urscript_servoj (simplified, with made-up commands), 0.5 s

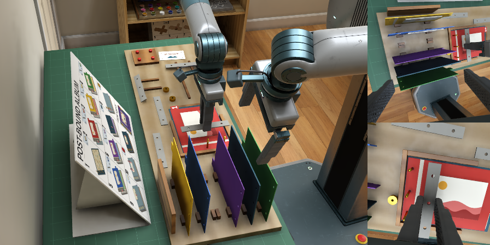R joints 83 10 -94 91 -96 85 87, 576 47 79, -1 -1 -100, -9 -100 1, 21. L joints -43 130 37 97 -42 67 -162, 585 327 303, -3 -36 -93, -8 -93 36, 128. Torso joints 752. Base. Camera 959 926 924, -25 -71 -66, -95 31 3
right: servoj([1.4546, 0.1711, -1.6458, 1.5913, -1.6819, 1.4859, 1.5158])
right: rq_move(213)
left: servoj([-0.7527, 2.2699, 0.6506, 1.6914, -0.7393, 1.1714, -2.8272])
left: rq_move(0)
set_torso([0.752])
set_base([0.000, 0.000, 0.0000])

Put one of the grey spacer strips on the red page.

right: servoj([1.4481, 0.0722, -1.6404, 1.4824, -1.6889, 1.4806, 1.5052])
right: rq_move(255)
left: servoj([-0.7528, 2.2708, 0.6511, 1.6920, -0.7386, 1.1706, -2.8263])
set_base([0.000, 0.000, 0.0003])
